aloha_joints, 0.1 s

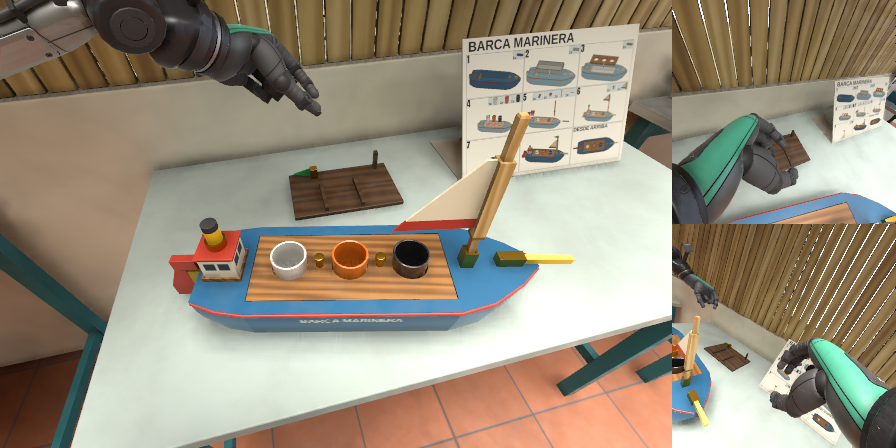R joints 53 71 -8 80 121 -79 -32, 519 -402 343, 20 51 -84, 70 52 48, 35, tips 15 22 124, 24 72 125, 6 72 126, -10 40 66, -22 39 59. L joints 100 63 -76 116 73 -54 89, 555 110 286, 15 -68 -72, -97 -24 2, 21, tips 15 -21 124, 15 -70 125, 7 -43 74, -10 -40 65, -21 -39 59. Torso joints 217. Base. Head 9 37. Camera 153 13 468, 68 12 -72, 15 -99 -2
[1.744, 1.104, -1.332, 2.033, 1.268, -0.945, 1.551, 0.22, 0.015, -0.021, 0.124, 0.015, -0.070, 0.125, 0.007, -0.043, 0.074, -0.010, -0.040, 0.065, -0.021, -0.039, 0.059, 0.920, 1.246, -0.134, 1.394, 2.114, -1.385, -0.551, 0.36, 0.015, 0.022, 0.124, 0.024, 0.072, 0.125, 0.006, 0.072, 0.126, -0.010, 0.040, 0.066, -0.022, 0.039, 0.059, 0.217, 0.000, 0.000, 0.000, 0.149, 0.648]

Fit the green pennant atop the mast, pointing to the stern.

[1.777, 1.057, -1.395, 1.872, 1.299, -0.954, 1.419, 0.24, 0.015, -0.020, 0.124, 0.015, -0.074, 0.125, 0.006, -0.043, 0.074, -0.010, -0.040, 0.067, -0.021, -0.039, 0.060, 0.927, 1.246, -0.136, 1.393, 2.113, -1.388, -0.548, 0.37, 0.015, 0.021, 0.124, 0.024, 0.072, 0.125, 0.006, 0.072, 0.126, -0.010, 0.040, 0.065, -0.021, 0.039, 0.059, 0.216, 0.000, 0.000, 0.000, 0.147, 0.647]
